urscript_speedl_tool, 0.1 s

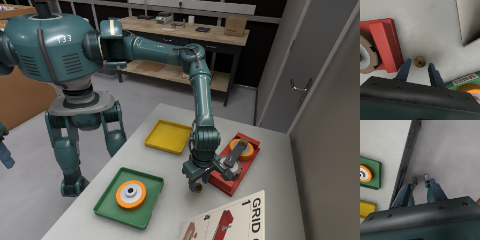R -436 377 283, -1 100 0, -97 -1 -25, 51. L 85 544 355, 1 100 1, -84 1 -54, 44. Base. Camera 583, 3 61 79, 100 -4 0

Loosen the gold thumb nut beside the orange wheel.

speedl(in_tool([0.000, 0.000, 0.000, 0.00, 0.00, 0.00]), a=5) # right
rq_move(138) # right
speedl(in_tool([-0.012, -0.054, -0.200, 0.00, 0.00, 0.66]), a=5) # left
rq_move(152) # left
set_base([0.000, 0.000, 0.00])
